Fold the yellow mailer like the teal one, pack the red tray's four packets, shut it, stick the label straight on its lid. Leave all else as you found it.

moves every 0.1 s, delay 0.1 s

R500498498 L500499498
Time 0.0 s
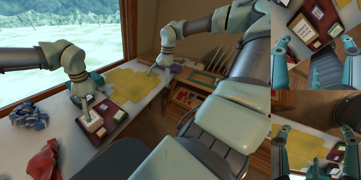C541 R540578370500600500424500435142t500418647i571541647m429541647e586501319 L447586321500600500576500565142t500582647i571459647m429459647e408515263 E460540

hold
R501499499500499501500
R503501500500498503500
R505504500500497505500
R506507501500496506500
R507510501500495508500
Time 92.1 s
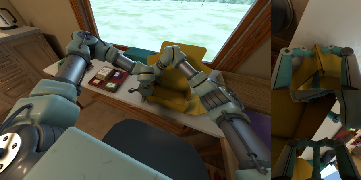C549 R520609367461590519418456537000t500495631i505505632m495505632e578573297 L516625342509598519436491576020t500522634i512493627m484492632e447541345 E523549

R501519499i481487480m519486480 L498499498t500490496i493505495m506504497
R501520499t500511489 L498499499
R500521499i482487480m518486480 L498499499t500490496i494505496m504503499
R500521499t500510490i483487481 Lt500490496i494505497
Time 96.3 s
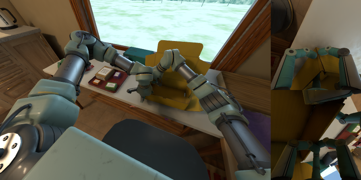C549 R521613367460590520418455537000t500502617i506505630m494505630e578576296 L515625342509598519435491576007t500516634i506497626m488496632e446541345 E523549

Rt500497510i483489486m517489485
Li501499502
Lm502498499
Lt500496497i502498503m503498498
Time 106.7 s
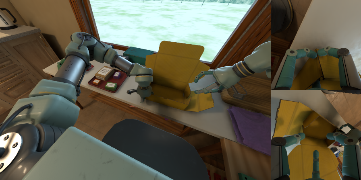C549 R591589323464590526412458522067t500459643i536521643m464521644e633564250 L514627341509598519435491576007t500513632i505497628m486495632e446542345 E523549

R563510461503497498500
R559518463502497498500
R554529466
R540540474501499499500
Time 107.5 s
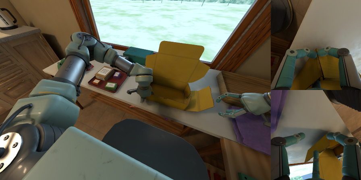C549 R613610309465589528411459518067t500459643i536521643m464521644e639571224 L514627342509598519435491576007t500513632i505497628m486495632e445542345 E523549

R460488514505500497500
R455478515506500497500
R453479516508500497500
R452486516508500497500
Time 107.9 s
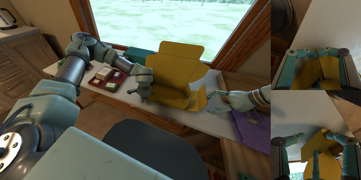C549 R597605315468588535409461515066t500459643i536521643m464520644e638573230 L514627341509598519435491576007t500514632i505497628m486495632e446542345 E523549

R451493517508500498500
R454500516507500498500m500501500
R459507514506500498500
R469509510505500498500
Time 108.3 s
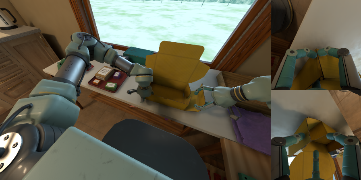C549 R582605321471586542408463512067t500458643i536521643m465521644e634576239 L515627341509598519435491576007t500513632i505497628m486495632e446542345 E523549

R482506505
R492502502t500502500
hold
Rt500503500
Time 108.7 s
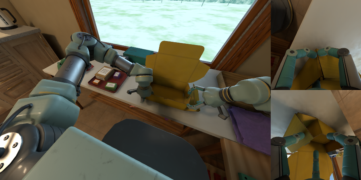C549 R579606322472585544408464511068t500457644i536521643m465521644e633578241 L514627341509598519435491576007t500514632i505497628m486495632e446542345 E523549

R499500500t500504500
R500499500499500500500t500500503i504502503m496502503
R506497501495501498500t500491504i510505503m490505503
R514494503490503495500t500489504
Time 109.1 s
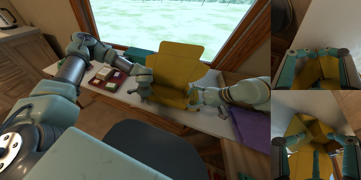C549 R580606322473586542407464512074t500456646i539523646m461523646e633578242 L515627342509598519435491576007t500513632i505497628m486495632e446542345 E523549

R521491507486505492500t500489502i506503501
R525488512482506490500t500493500
R526487517481506489500
R525489520480507489500
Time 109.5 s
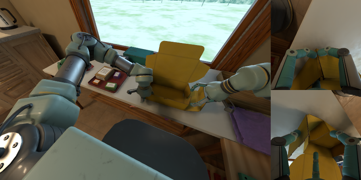C549 R588603325484595526405478524090t500444648i545526647m455526647e631567252 L515627341509598519435491576007t500513632i505497628m486495632e446542345 E523549

R523494522480507489500t500502499
R521500523480507489500t500504499
R516510519485505491500
R510519514491503494500
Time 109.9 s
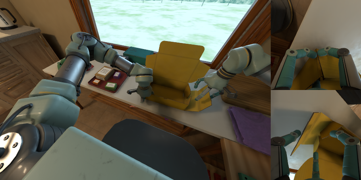C549 R596604332498600502406497535088t500447646i545526647m455526647e624556265 L515627341509598519435491576007t500513632i505497628m486495632e446542345 E523549

R504527507496502497500
R500531503
R497527501
R495520502
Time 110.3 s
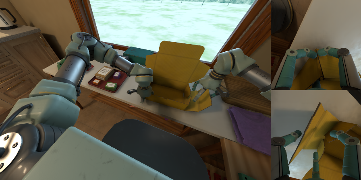C549 R597613334500600500407500536088t500447646i545526647m455526647e622560268 L515627341509598519435491576007t500513632i505497628m486495632e446542345 E523549

R491511503
R488505504
R487500504
R488499504
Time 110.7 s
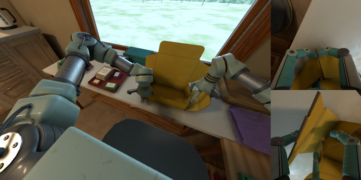C549 R593616335500600500407500536088t500447646i545526647m455526647e620563270 L515627341509598519435491576007t500513632i505497628m486495632e446542345 E523549

R491499503m500501500
R494499502
R497497501
R498494500
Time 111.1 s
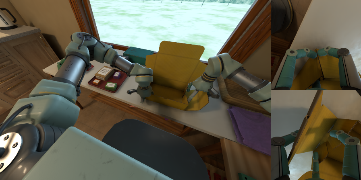C549 R591616336500600500407500536088t500447646i545526647m455526647e619563271 L515627341509598519435491576007t500513632i505497628m486495632e446542345 E523549

R500483499
R501471499i501501500
R503457498
R505449497i500501500
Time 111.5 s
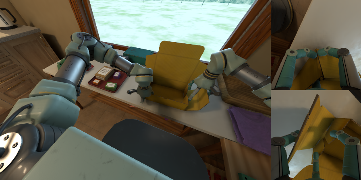C549 R591608336500600500407500536089t500447646i546526647m455526647e619557271 L515627341509598519435491576007t500513632i505497628m486495632e446542345 E523549

R507448496
R508453495
R507468497
hold
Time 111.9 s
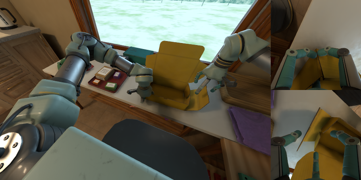C549 R594592335500600501407500536089t500447646i545527647m455526647e620546270 L515627341509598519435491576007t500513632i505497628m486495632e446542345 E523549

R501495499
hold
hold
R508497492503499502500t500509500i493495500m507496500
R518495485506497505500t500503500i496497500m503498500
